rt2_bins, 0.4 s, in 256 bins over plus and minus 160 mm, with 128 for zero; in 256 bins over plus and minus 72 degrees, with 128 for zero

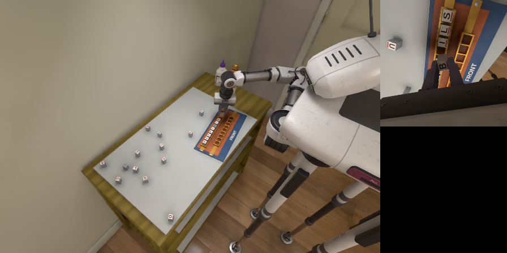R 576 -99 101, 0 0 -100, -83 -56 -1, 19. Base. Camera 191 680 967, 40 -51 -76, -78 -63 1

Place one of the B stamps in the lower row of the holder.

0 95 129 118 128 128 93 254 128 128 128
